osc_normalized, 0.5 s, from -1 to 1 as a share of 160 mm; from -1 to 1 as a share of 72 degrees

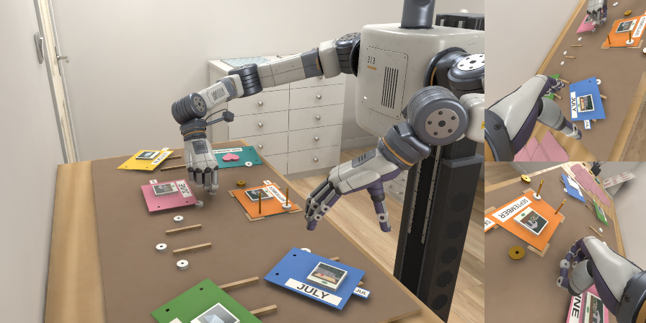R 565 -88 20, 0 0 -100, 0 100 0, 7, tips 18 32 106, 18 63 107, 6 43 65, -10 40 58, -21 40 52. L 440 349 147, 0 0 -100, -83 56 0, 96, tips 15 12 123, 21 -106 124, 4 -106 125, -13 -107 122, -28 -104 102. Base. Camera 815 876 518, -31 -87 -39, -94 34 -2

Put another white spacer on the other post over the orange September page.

[-0.293, 0.500, 0.300, 0.000, 0.000, 0.000, 0.93, 0.000, 0.000, 0.000, 0.000, 0.000, 0.000, 0.000, 0.006, 0.000, -0.007, 0.010, 0.003, 0.000, 0.000, 0.000, 0.000, 0.000, 0.000, 0.000, 0.000, 0.000, -1.00, 0.000, 0.000, 0.000, 0.000, 0.000, 0.000, 0.000, 0.000, 0.000, 0.000, 0.000, 0.000, 0.000, 0.000, 0.000, 0.000, 0.000, 0.000]
